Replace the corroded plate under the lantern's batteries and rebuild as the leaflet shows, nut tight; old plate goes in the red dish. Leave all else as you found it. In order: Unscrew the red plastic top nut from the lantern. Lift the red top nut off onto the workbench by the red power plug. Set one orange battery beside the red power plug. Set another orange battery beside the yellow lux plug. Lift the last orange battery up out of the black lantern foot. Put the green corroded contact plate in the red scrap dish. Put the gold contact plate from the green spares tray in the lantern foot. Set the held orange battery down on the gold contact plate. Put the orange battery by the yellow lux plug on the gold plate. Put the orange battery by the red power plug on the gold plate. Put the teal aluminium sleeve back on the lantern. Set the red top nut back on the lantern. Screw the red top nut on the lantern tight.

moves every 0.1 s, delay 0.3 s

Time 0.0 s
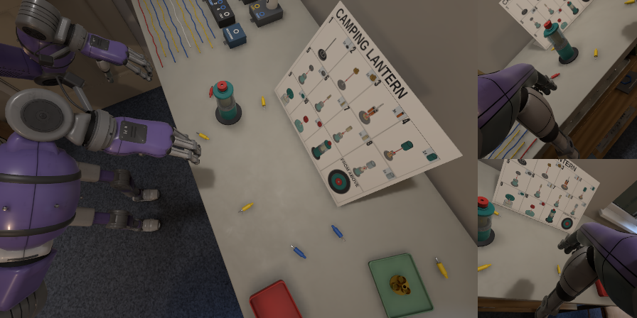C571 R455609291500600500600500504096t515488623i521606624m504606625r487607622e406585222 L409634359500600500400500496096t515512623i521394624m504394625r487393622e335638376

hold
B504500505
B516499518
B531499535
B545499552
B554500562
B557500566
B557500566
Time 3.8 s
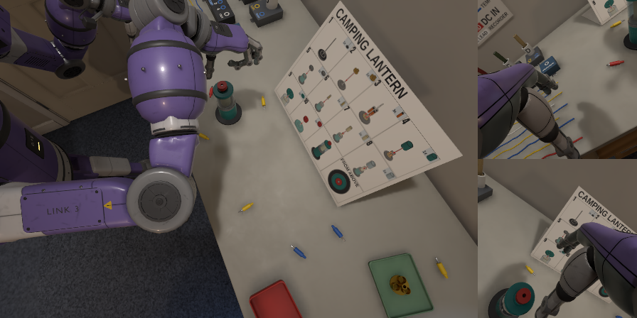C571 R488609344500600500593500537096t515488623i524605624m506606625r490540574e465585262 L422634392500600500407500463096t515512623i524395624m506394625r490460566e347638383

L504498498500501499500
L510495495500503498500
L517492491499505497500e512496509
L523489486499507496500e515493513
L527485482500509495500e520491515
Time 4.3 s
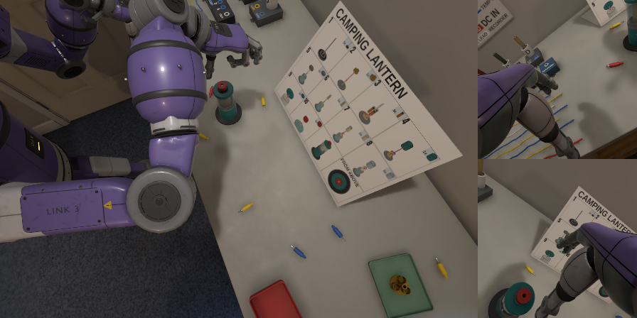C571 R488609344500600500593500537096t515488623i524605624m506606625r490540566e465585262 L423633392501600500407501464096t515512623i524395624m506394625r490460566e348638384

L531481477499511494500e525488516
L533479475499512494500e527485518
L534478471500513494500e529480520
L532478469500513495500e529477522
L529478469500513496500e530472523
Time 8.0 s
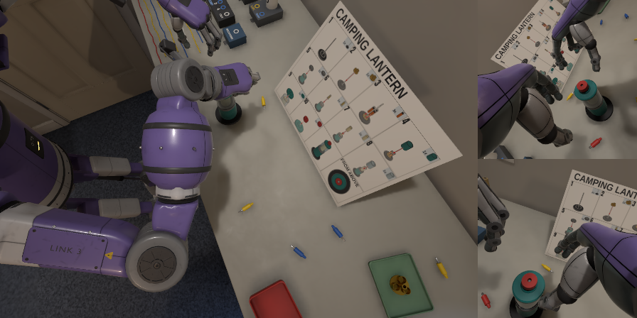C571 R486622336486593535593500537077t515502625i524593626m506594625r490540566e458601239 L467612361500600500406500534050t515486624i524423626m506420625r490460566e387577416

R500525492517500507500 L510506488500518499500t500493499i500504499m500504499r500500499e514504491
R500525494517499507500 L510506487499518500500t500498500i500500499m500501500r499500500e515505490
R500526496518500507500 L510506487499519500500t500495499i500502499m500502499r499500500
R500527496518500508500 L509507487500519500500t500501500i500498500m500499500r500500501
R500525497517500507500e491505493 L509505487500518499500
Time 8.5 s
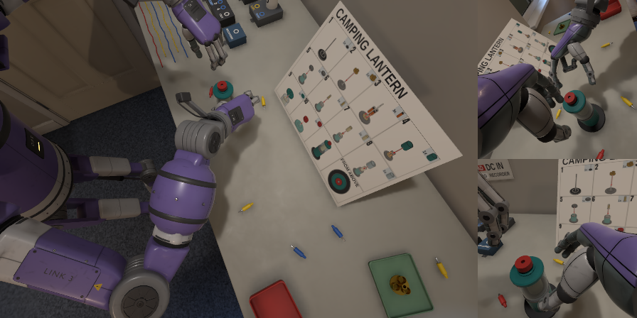C571 R485634332475575561593500538079t515499625i524594626m506594625r490540566e447611224 L472615354500600500422500563038t515481624i524428625m506427625r490460566e394579411

R500525497516500506500e494503496 L509505488500516500500i500499501
R501523498515500506500e490512502 L508505490500515500500
R502521498513501506500e482526509 L507505491500514500500
R500517499511501504500e476532513 L506504493500511500500
R499512499507500503500 L504502495500507500500
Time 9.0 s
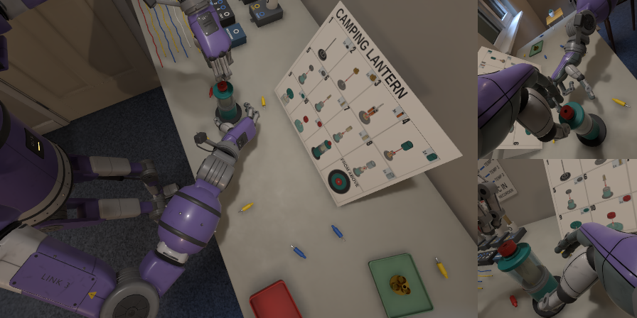C571 R485646331466549580592500539079t515499625i524594626m506594625r490540566e441616219 L477618348500600500447500585036t515478624i524428625m506428625r490460566e403581404

R500504500503500501500
R500500500
hold
hold
hold
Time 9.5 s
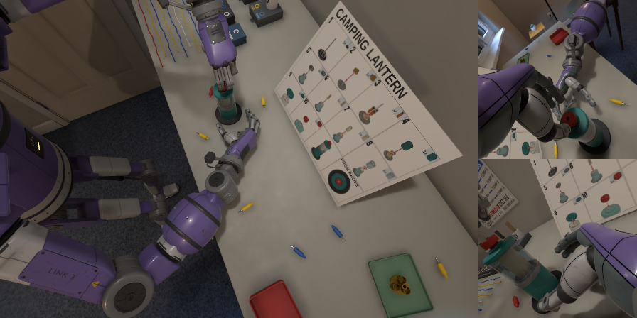C571 R485653331464533587593500538079t515499625i524594626m506594625r490540566e433627224 L480620344500600499463501593036t515478624i524428626m506428625r490460566e408582399

R497500508t500501500i500497500m500497500 L500500500500510500500i500501500
R493500515t500503500 L500500500500519500500t500496500i500503499m500501500r500500499
R491499520i500498500m500498500 L500505500500515500500t500499501i500501500
R491499520t500503500i500498500m500498500r500500499 L499510500t500497500i500502500
R492500519t500518500i499491500m500490499r500500497 L499512500501501500500t500501500i500499500
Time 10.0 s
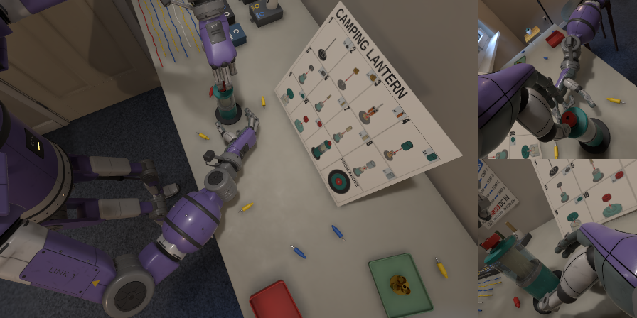C571 R484653333464533587593500538078t515500625i524593626m506593625r490540566e433627224 L480620344500600499471501596036t515479624i524428626m506428625r490460566e409582399

R494500515t500502500i500496500m500495500r500500499 L500511500i500499500r500500501
R497500509t500504499i500493500m500492500r500500501 L500511500
R498500504t500503499i501491500m500491501 L500510500
Rt500508499i500489500m500490500r500500501 L500506500
Rt500509500i500495500m500495500 L500503500
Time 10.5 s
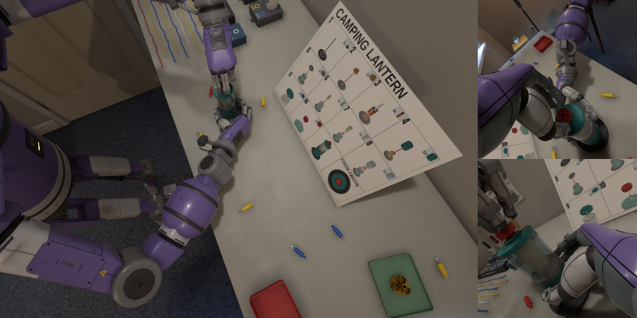C571 R481653342464533588593500538060t515510625i523585626m506585625r490540565e436626228 L480625344500600500480500598034t515477624i524429625m506429625r490460566e411585396

Rt500508499i499496499m500495498
Rt502525496i499488498m500487497r500500497
Rt503540488i498479495m500479493
R500500500t504544486i498476495m500477493r500500497
Rt504544485i498475494m499476492r500500497
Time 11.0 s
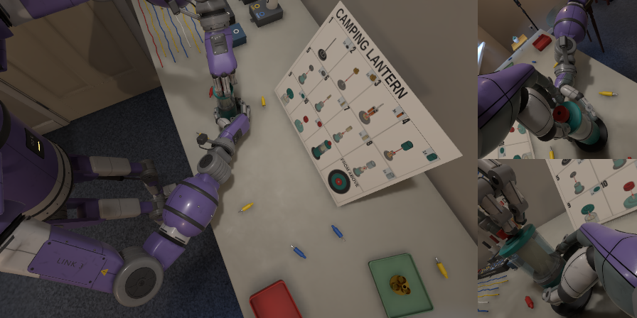C571 R480653343464533587593500538051t515513624i524580626m506579625r490540566e437626229 L480627344500600500480500598034t515477624i524429625m506429625r490460566e411586396

Rt504543486r500500497
R500501500t504539488i498478495m499478493
R500503500t503534491i498481497m500481495r500500497
Rt502529493i498484497m500484496
Rt502525495i498486498m500486497r500501497
Rt501521496i498488498m500488497
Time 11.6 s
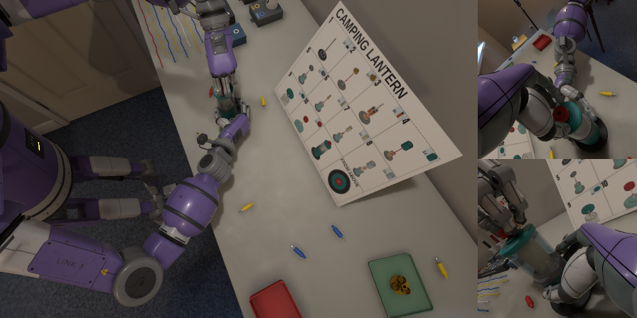C571 R480653343464533587593500538049t515515624i524578625m506578625r490540561e437626229 L480627344500600500480500598034t515477624i524429625m506429625r490460566e411586396

Rt501520497r500501498
Rt501519497i499489499m500489498r500501499 Lt500498500i500503500m500502500
Rt501524496i499487498m499487497r500501499 L500500500500499500500t500496500i500505500m500504500
Rt502530493i499484497m499485496r500501499 L500499500500498500500i500505500
Rt502533492i498483497m499483495r500501499 L500499500500498500500t500496500i500505500m500504500
Rt502534492 L500500500500498500500t500497500i500504500m500504500
Ri498483497 L500500500500497500500t500497500
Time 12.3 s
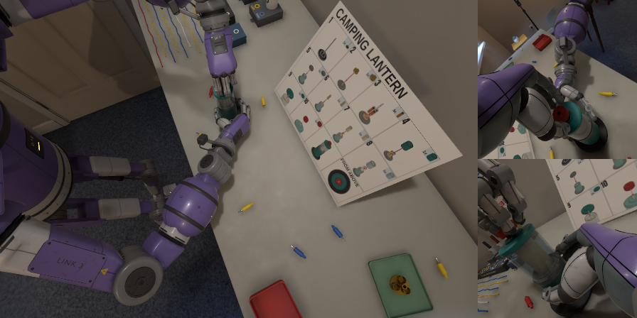C571 R480653343464533588593500538050t516513624i524578626m507578625r490542556e436626229 L480627344500600500480500598030t515476624i524431625m506430625r490460566e411586396

Rt502533492 L500500500500494500500t500501500i500501500m501501500
L500500501500477500500t501488497i499506498m500504498r500500498e487497515
Rt501531493i498484497m500484496 L500501501500458500500t502481494i498510497m500507497r500500497
Rt501530493m500485496 L499500500500451499500t502485496i499508498m500505498
Rt501529494i498485497 L500500499500451499500t503485495i498509497m500505498r500500497
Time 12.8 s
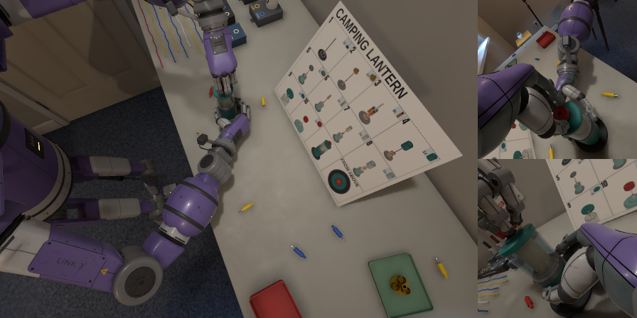C571 R480653343464533587593500538049t516514624i524578625m506578625r490543556e436626229 L480627344500600500474500596022t515473624i524436626m506436625r490460566e410586397

Rt501528494 L500500499499452499500t504483495i498511497m500506498r500500497e495501504
Rm499486496 L500500499499450499500t504482494i498511496
L501500500500448500500t505480493i498512496m500507497r500500497
L501500499500445500500t505479493
L501500499500440500500t505478493i498513496m499508497r500499497
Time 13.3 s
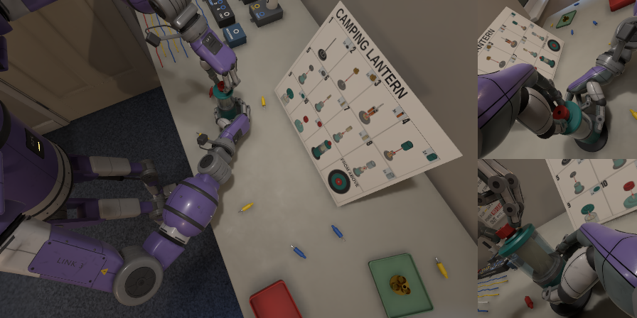C571 R480653343464533588593500538049t516513624i524578625m507578625r490543556e436626229 L479627344500600501411500546018t513470623i524437625m506437624r490460562e402584405

L501500499501439500500t505479493r500499497e533504460
L501500499501439500500t505480494i498512497m500507498e535494456
L501500499501439501500t506482495i498511497m500505499r500499498e534477455
L500500500501439501500t506484496i498510497m500504499e531466455
L501500500502440501500t506486496i498508497r500499499e526462454
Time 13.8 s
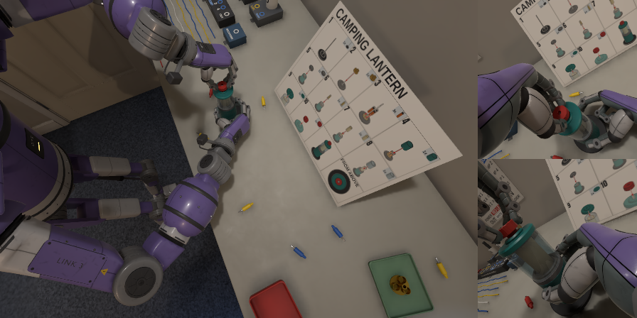C571 R480653343464533588593500538049t516513624i524578625m506578625r490543556e436626229 L479627344500600499414500449018t513470624i524437625m506438624r490459558e413587393

L501500500501439501500t505488497i498507498m500503499r500499499e521465452
L500500500501439501500t505489497i499506498m500502499e515473452
L500500500500445500500t503493499i499504499m500501500e512482456
L501499500500466500500t501498500i500502500
L501499501500486500500t500501500i500499500m500499500r500501501e502496488
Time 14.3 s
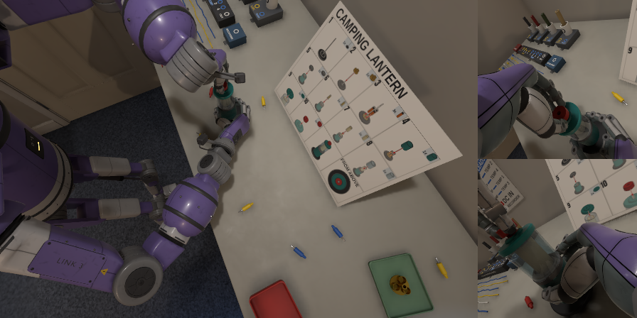C571 R480653343465533588593500538049t516514624i524578625m506578625r490543556e436626229 L480627344501600500506500400019t514471624i524437625m506438624r490457556e427572370

L500500500500497501500
Lt500501500i500498500m500498500
Lt500502500i500497500m500498500
Lt500504500i500496500m500496500
hold
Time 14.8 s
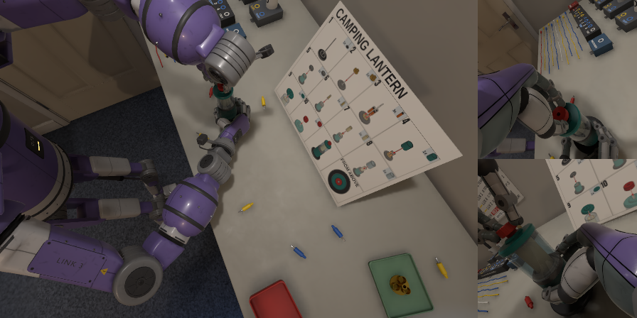C571 R480653343464533588593500538049t516513624i524578625m506578625r490543556e436626229 L480627344500600501556501417022t514473624i524436626m505436625r490458556e430567357

Lt500502500i500496500r500501503
L500500500499504500500t501500500m500498500r500501505
L500500500499524500500t501500500r500502506e496498519
Rt500529494 L500500501500547500500m501499501r500501506
L500500501500558500500r500500505e488478538
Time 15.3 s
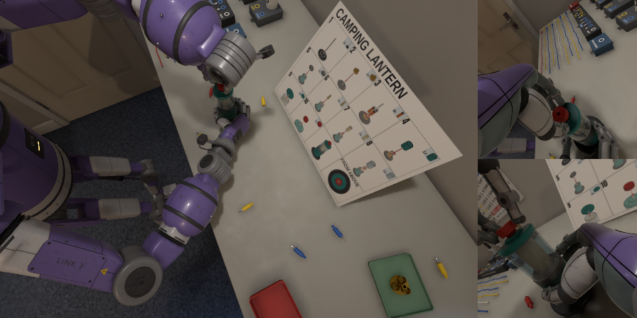C571 R480653343464533588593500538049t516513624i524578625m506578625r490543556e436626229 L480627344500600501556501417030t514476624i524432626m506432625r490458557e430567357

L500500500500560500500r500500503
L499500500500559501500
L499500500500560501500r500500501
L499500500500560500500
L500500500499560500500e470495544
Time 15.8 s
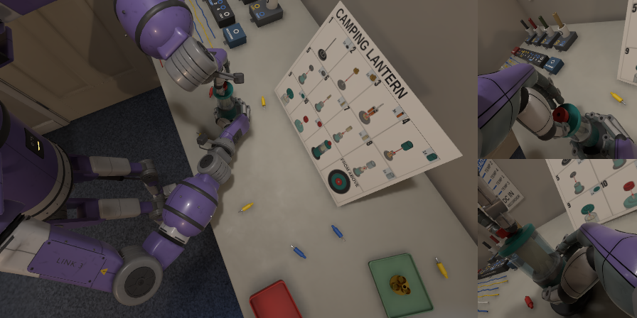C571 R480653343465533588593500538049t516514624i524578625m506578625r490543556e436626229 L480627344501600501481501402031t515476624i524430626m506431626r490460565e426560372

L500500500499561501500
L500500501499558501500e470500535
L500500501499551500500
L501500501499543500500
L501500501499538500500e490500509
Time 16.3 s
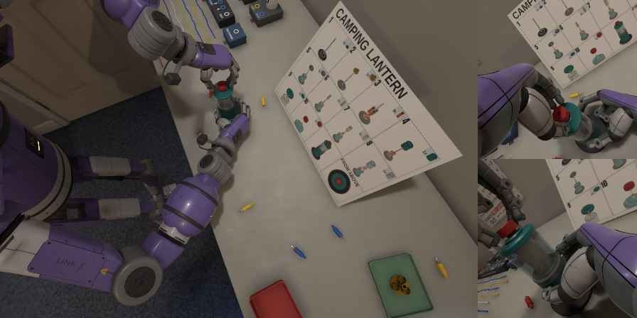C571 R480653343464533588593500538049t516513624i524578625m506578625r490543556e436626229 L479627344500600501404500472031t515476624i524430626m507431626r490460566e412557395

L502500501499536500500
L502499500499534500500e499518504
L502501500499534501500e501536504
L501501501499537501500t500496500i500505500m500505500e505547499
L500501501500543500500t500495500i500506500m500506500e513550488
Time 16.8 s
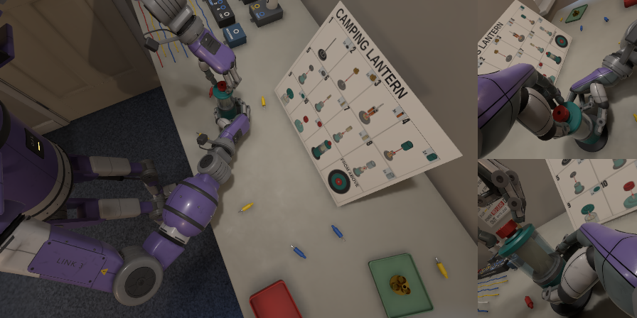C571 R480653343464533588593500538049t516513624i524578625m506578625r490543556e436626229 L479627344500600501414500551031t515476624i524430626m507431626r490460566e404557403

L500500500500547500500i500506500
L500501500499532500500t500496500i500504500
L500500499500510500500t501492498i499505499m500505498r500500499
L500500501501483500500t502482494i499509497m499509496r500500497
L500500501501463500500t502479492i498510496m499510495
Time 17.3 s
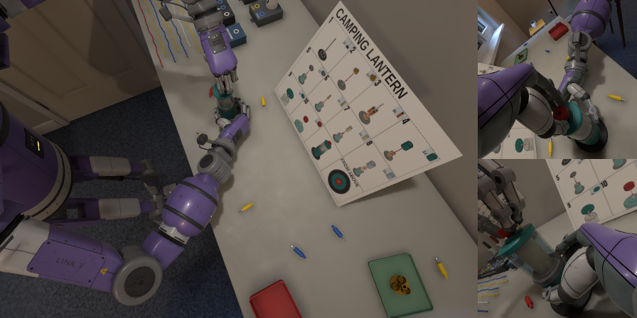C571 R480653343465533588593500538049t516513624i524578625m506578625r490543556e436626229 L479627344500600500468500595023t515472624i524435626m507435626r490460566e409578400

Rt499530493m500486497 L500500500500455500500t502483494i499508497m499509496r500500497
L500500500500456499500t501484495i498510497r500500497
L500500500500457499500m500509497
L500500500500458499500t502483495r500500497
L501500500500456500500t502484495i499509497r500499497
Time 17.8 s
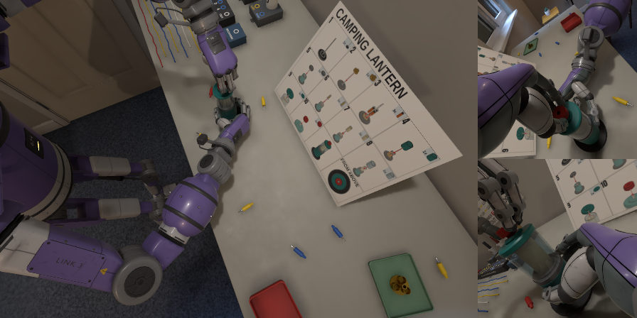C571 R480653343464533588593500538049t516513624i524578625m506578625r490543556e436626229 L479627344499600500440499580018t515470623i524437625m506437625r490460563e405576404

L501500500500455500500t502486496i499508497m500508497
Rt500529494i499486498m499486497 L501500500500449500500t501487497i499507498r500499497
L501500500500443499500t501488497m500507498
L501500500500439499500r500499498e533504464
L500500500500440500500i499506499m500506498
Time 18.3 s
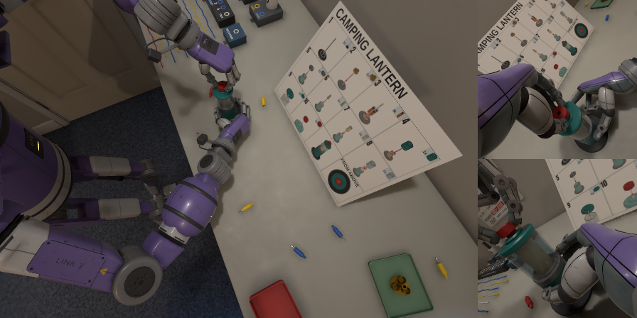C571 R480653343464533588593500538049t515513624i524578625m507578625r490543556e436626229 L479627344500600501401500513018t515470624i524438625m506438625r490459559e405571404

Rt499528494 L500500500501439500500t501489497i499505499m500505498r500499499e532498453
L500501499501440501500t501490498i499504499m500504498e529481449
L500501500501440501500t501492498i499503499e525469447
L500500500500439500500t502493499m500503499e520478449
L501499500500439500500i499502499r500500501
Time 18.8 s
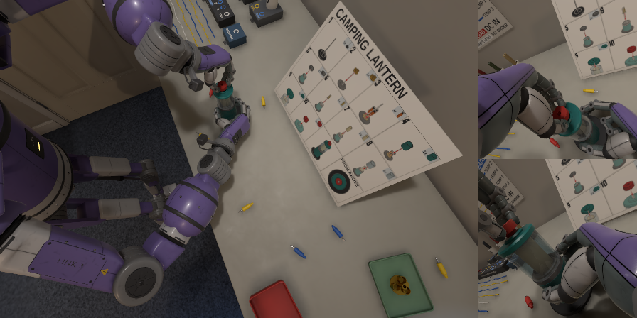C571 R480653343464533588593500538049t516514624i525578625m506578625r490543556e437626229 L479627344501600500441500419019t515471624i524438625m507438625r490458556e420573385

L501500500500443500500t502494499m500502499e511507458
Rt499527495m500487497 L500500500500463500500t501498499i500501499m500501499r500500501
L500499500500484500500t500501500i501500500m500500499r500500499
Lt500502500i500499500m500500499r500500499
Lt500502500i500498500m500499500
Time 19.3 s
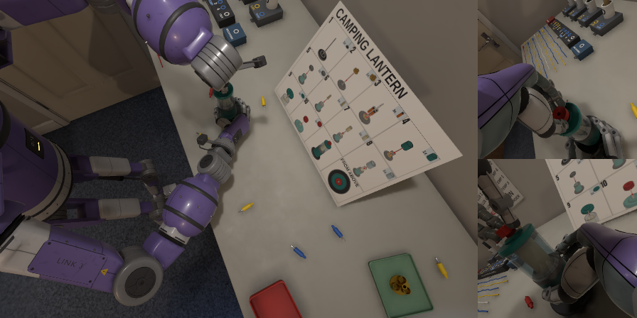C571 R480653343464533588593500538049t515513624i525578625m506578625r490543556e436626229 L479627344500600500544500410020t514472624i524437625m507437625r490457556e430567361

Lt500502500i500497500m500498500
Rt500528494m499486497 Lt500504500i500494500m500494500r500500501
Lt501502500r500501505
Rt500530493 Lr500503506
L500501500500513500500r500503507
L501501500500536500500r500501505
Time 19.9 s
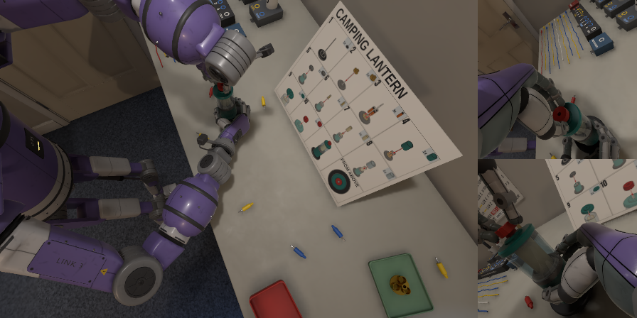C571 R480653343464533588593500538049t516513624i525578625m507578625r490543556e436626229 L479626344500600501556500417027t514475624i524434625m507434625r490457556e430568358

L501500500500554500500r500500504e490480534
L500500501500560500500
L499500501500560501500
Rt500528494 L499501500500560501500
L500500500500560500500
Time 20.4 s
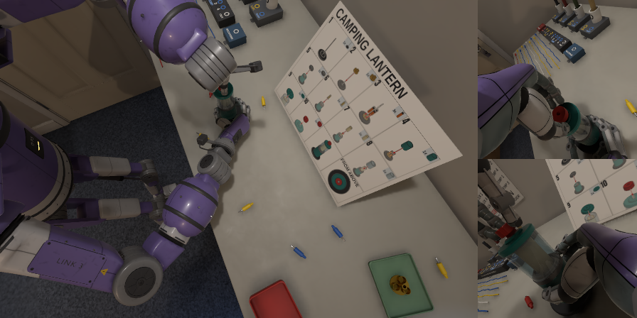C571 R480653343464533588593500538049t516514624i525578625m506578626r490543556e436626229 L480627344500600501514501401032t515476624i524430625m507430625r490460564e428563366

L500500500499560500500e472492544
L500500500499560501500
L500500500499560501500e468499539
Rt500527495m500487497 L500500501499556500500
L500499501499547500500
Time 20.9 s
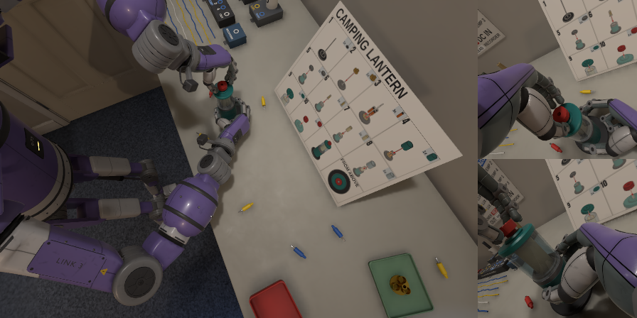C571 R480653343464533588593500538049t516514624i525578626m506578626r490543556e436626229 L480627344500600501418501443032t515476624i524430625m507430625r490460566e417557389

L501501501499540501500e488502512
L502500500499536500500
L502500501498535500500
L502500500499535500500e499527505
Rt500528494m499486497 L501500500499535500500t500498500i500501500m500501500e504539501
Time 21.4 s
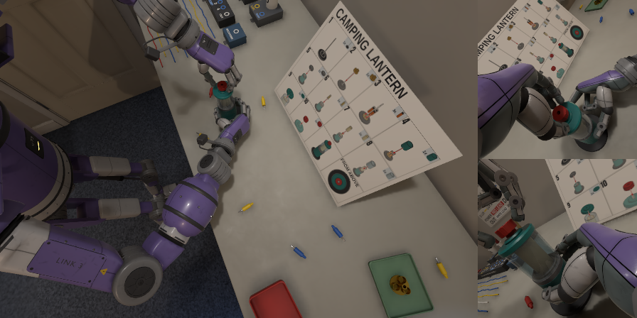C571 R480653343464533588593500538049t516513625i525578626m507578626r490543556e436626229 L479627344500600501406499533032t515476624i524430625m507430625r490460566e405557403

L500501500500540501500t500495500i500504500m500504500e509548493
L500501501500546501500e518544482
Rt500529493i498485497 L500501501500540500500t500496500i500504500m500504500
L500500500500521500500t500497500i500504500m500504500
L501500500500496500500t501493498i499503499m499502499
